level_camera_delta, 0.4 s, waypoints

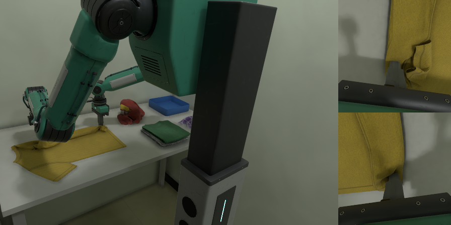R -315 582 1135, 4 100 -5, -62 6 78, 0. L -536 579 962, 3 100 -4, 62 -5 -79, 0. Base. Camera 603, 3 38 92, 100 -9 0

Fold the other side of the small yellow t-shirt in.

R507499491500500500527 L508499489500500500530 B500500500
